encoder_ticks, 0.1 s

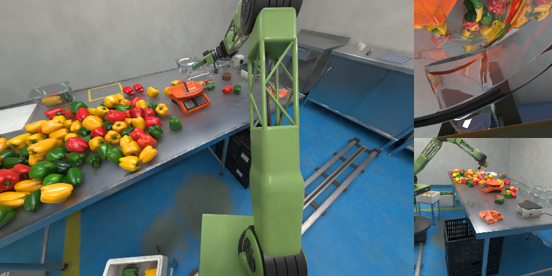R joints -7 39 82 68 75 75, 921 323 1114, -8 89 -44, -98 1 19, 21. Torso joints 528. Base. Camera 20 198 1449, 68 3 -73, 4 -100 0
1969,2488,2984,2822,2905,2898,21,528,0,0,2048

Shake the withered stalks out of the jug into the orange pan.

1946,2531,2932,2900,2951,2859,1,529,0,0,2048
